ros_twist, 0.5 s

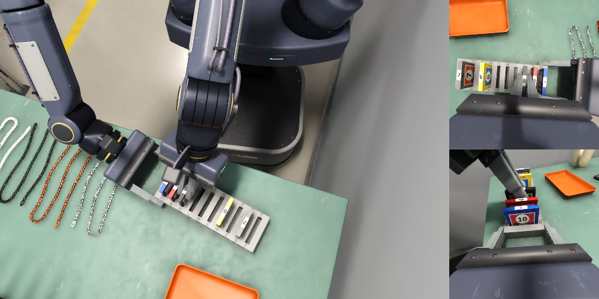R 537 -147 819, 33 83 -45, 93 -37 0, 77. L 556 -99 869, 41 -16 -90, -37 -93 0, 7. Camera 686 -2 1501, -33 -5 -94, -13 99 -1

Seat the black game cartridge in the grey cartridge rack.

right_twist: {linear: {x: 0.000, y: 0.000, z: 0.000}, angular: {x: 0.00, y: 0.00, z: 0.00}}
right_gripper: {position: 0.067}
left_twist: {linear: {x: 0.001, y: 0.000, z: -0.015}, angular: {x: 0.00, y: 0.00, z: 0.00}}
left_gripper: {position: 0.022}
